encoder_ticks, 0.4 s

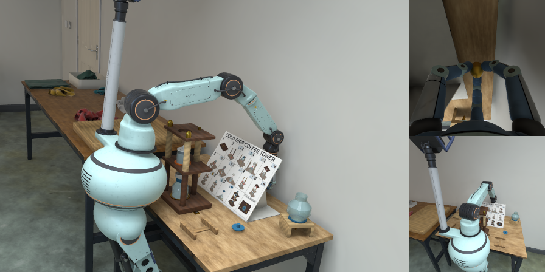R joints 9 66 67 1 42 25, 607 -96 58, 1 0 -100, 82 -57 1, 17, tips 0 -17 145, 15 8 145, -14 8 145. Torso joints 307. Base. Camera -637 -1434 839, 52 80 -30, 85 -52 9
2146,2794,2810,2061,2522,2337,17,0,-17,145,15,8,145,-14,8,145,307,0,0,2048

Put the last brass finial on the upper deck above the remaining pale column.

2147,2681,2862,2060,2583,2337,3,0,-5,139,0,0,137,2,-1,137,307,0,0,2048
